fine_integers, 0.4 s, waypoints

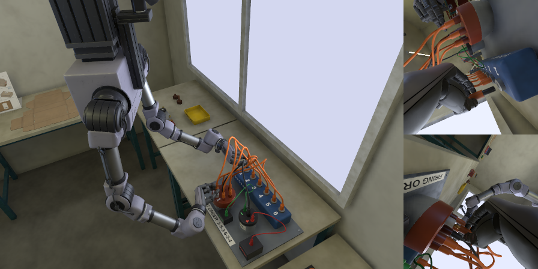R 371 -93 973, 81 59 -7, -59 81 3, 7, tips 14 33 125, 21 57 126, 5 55 126, -12 43 55, -28 40 51. L 536 85 972, 96 -16 -24, 15 99 -4, 9, tips 14 -34 124, 21 -59 126, 5 -57 126, -12 -43 56, -28 -40 51. Base. Camera 369 -908 1983, -4 77 -64, 100 0 -6
37105,-9301,97324,-4865,15885,5052,731,1415,3334,12464,2124,5651,12602,500,5479,12646,-1184,4350,5531,-2770,3995,5074,53583,8550,97184,1058,18100,-1486,946,1390,-3361,12413,2146,-5871,12565,500,-5744,12550,-1178,-4300,5594,-2779,-4033,5075,0,0,0

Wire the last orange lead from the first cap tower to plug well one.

37070,-9298,96449,-4868,15881,5049,0,1716,5845,11537,2026,4257,12067,500,4185,11987,-1160,4265,5568,-2740,3962,5108,53592,8554,97195,1053,18027,-1659,0,1726,-5780,11500,2047,-4588,11977,500,-4549,11904,-1170,-4309,5597,-2719,-3875,5130,-36,18,7
